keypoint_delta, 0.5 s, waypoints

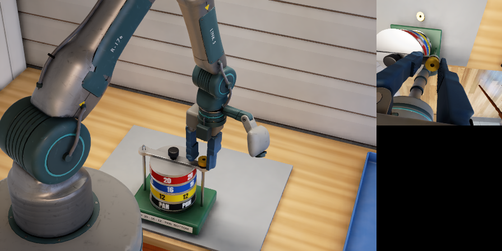R 72 998 1191, -1 100 0, 84 0 -54, 37. Base. Camera 1203, 1 60 80, 100 -2 0

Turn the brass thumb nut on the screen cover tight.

R503500504493499484507499515 B500500500
